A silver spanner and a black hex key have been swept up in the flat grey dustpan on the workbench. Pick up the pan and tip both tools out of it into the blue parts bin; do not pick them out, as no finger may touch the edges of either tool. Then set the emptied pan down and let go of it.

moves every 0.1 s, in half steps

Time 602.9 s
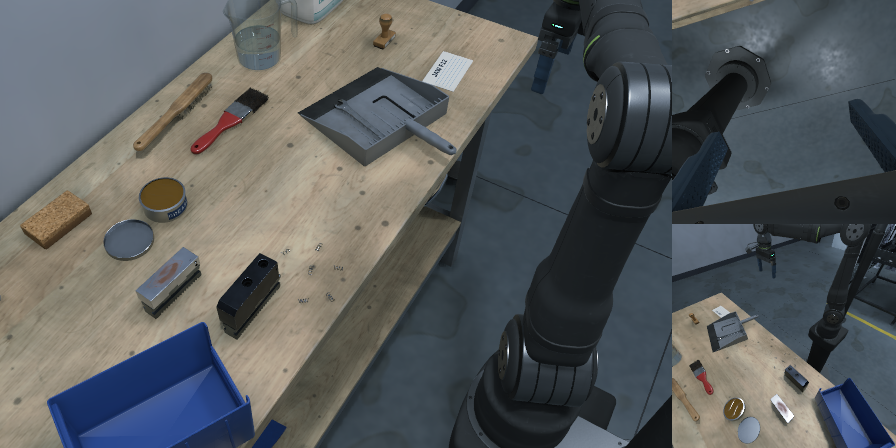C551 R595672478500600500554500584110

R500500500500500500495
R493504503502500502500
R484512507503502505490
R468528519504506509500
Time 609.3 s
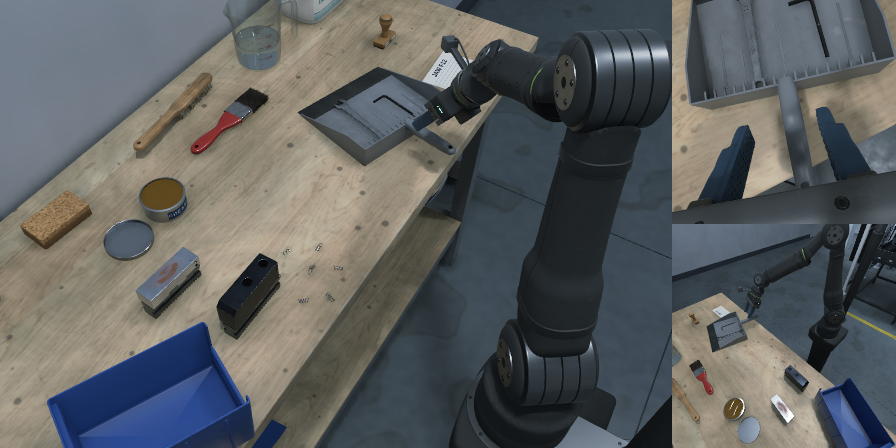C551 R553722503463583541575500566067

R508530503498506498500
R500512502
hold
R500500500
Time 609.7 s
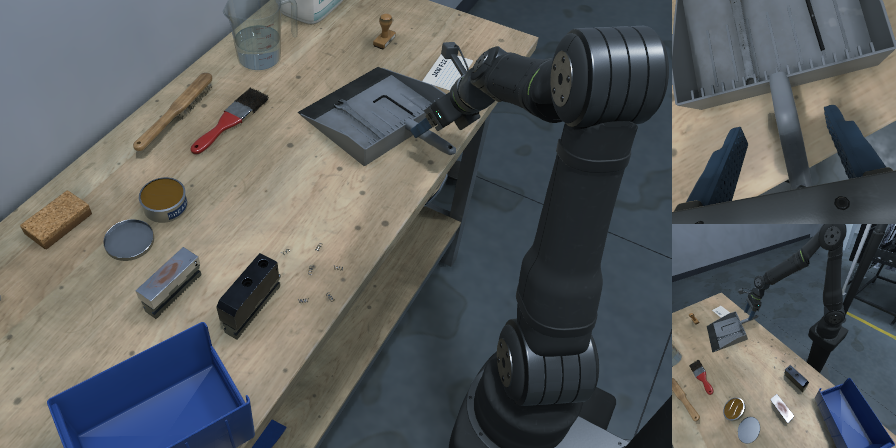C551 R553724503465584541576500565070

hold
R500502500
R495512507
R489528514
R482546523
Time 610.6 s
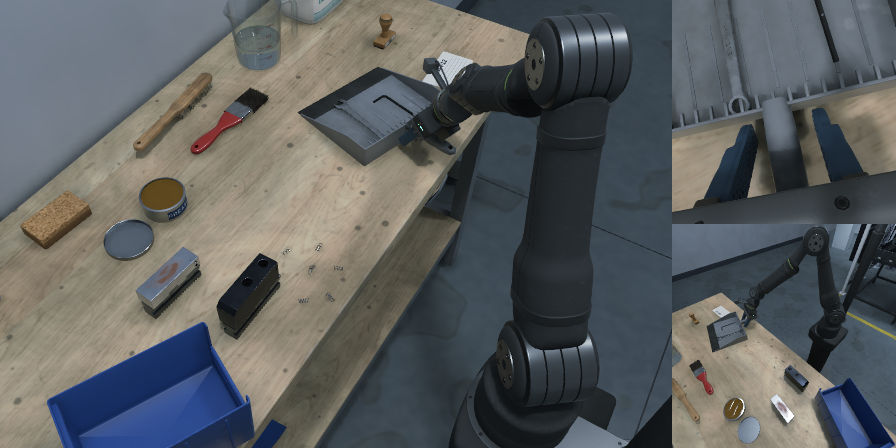C551 R547739511465584541576500565050

R492520509
hold
hold
R500502500502500500460
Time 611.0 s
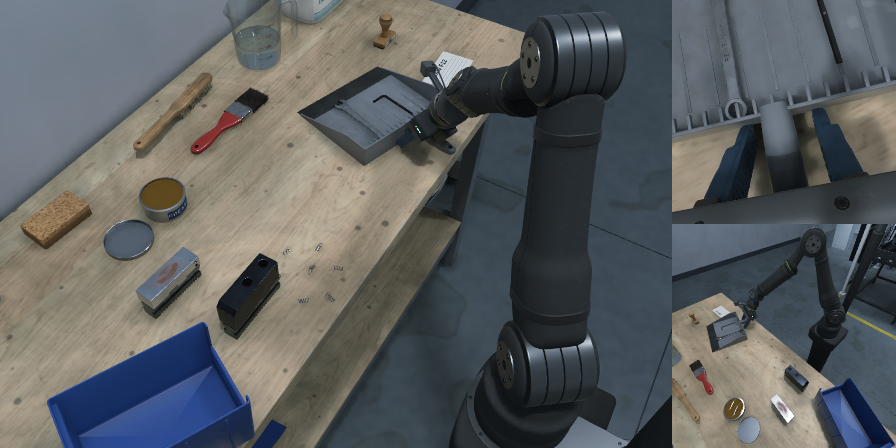C551 R546741512465584541576500565040

R500502500500500500460
R500500500500500500471
hold
hold
hold
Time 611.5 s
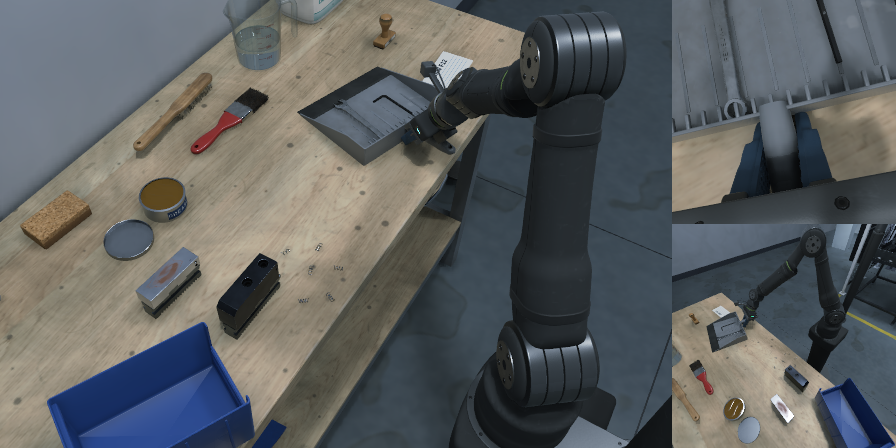C551 R546741512465584541576500565022

R500490500
R500478500
R500456502502500502500
R498436502503500505500
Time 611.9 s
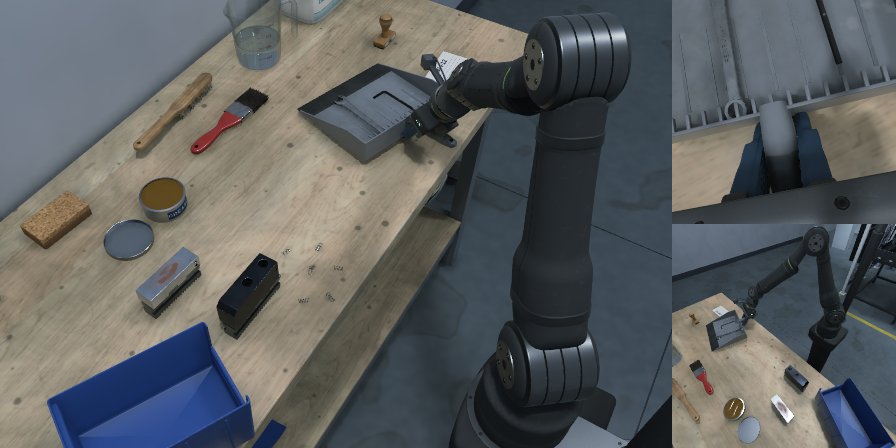C551 R546735512465584541576500565022

R498412500507500505500
R495398493509496508500
R488392477507492507500
R479402462504486503500
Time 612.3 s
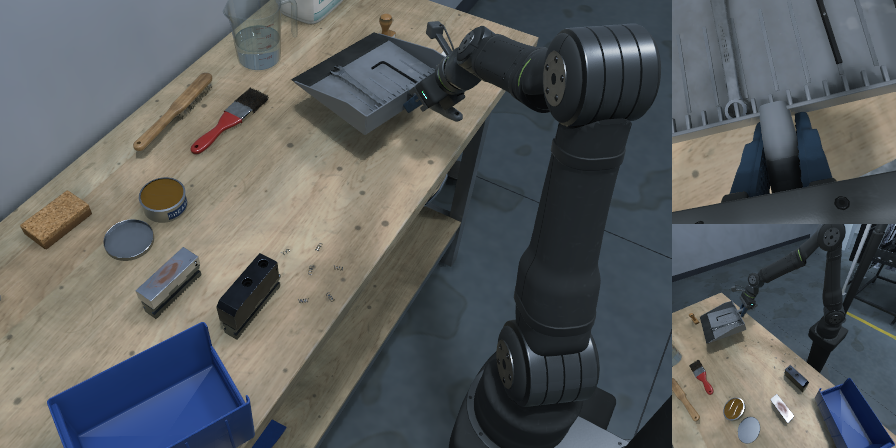C551 R544714508460582542573500568022

R468416439504478503500
R461432422502470502500
R456456409502466502500
R453474402502464502500
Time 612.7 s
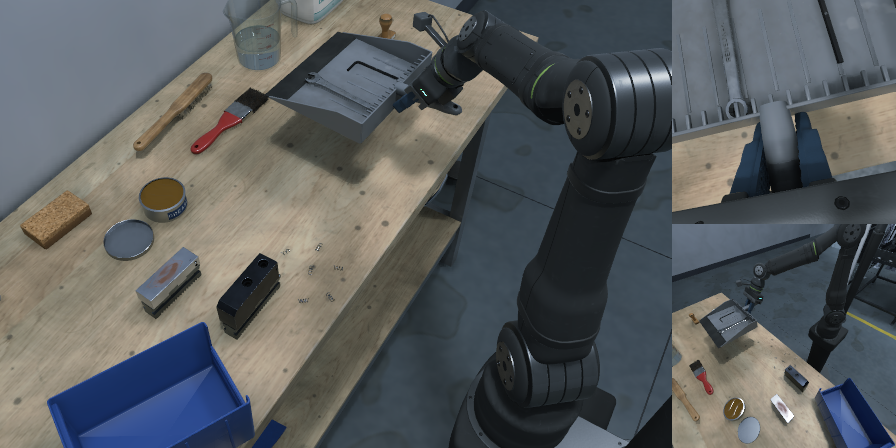C551 R536702491452581532555500583022

R451488400502464502500
R448496393500462502500
R448500393499462504500
R452500396499462504500
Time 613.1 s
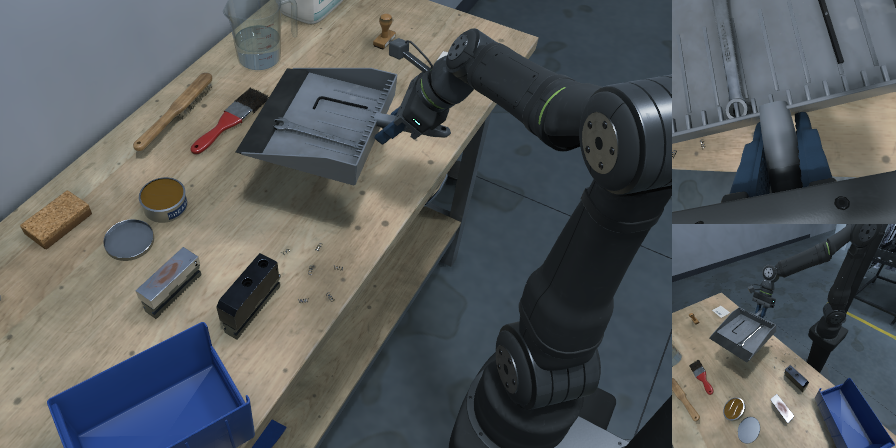C551 R525701469445581518530500595022

R452500394500462502500
R452500396500462502500
R452500394499462504500
R454500396499462504500
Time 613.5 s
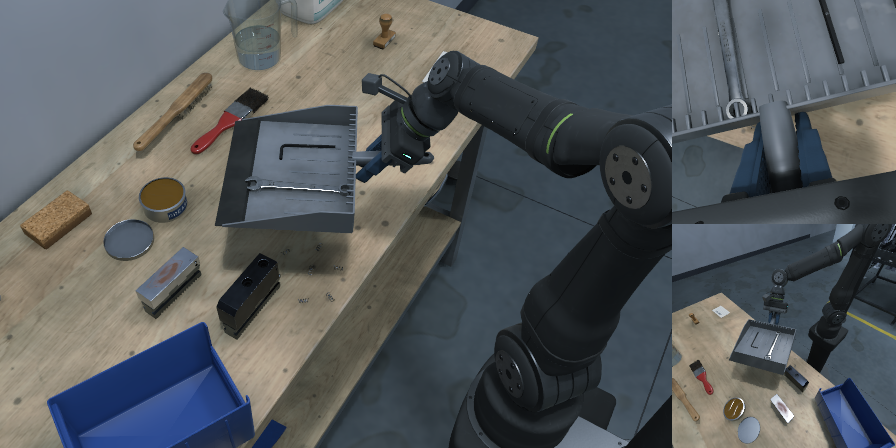C551 R515701446442582501502500600022

R454498394499462504500
R454498394499462504500
R454498396500464502500
R454498396498464502500
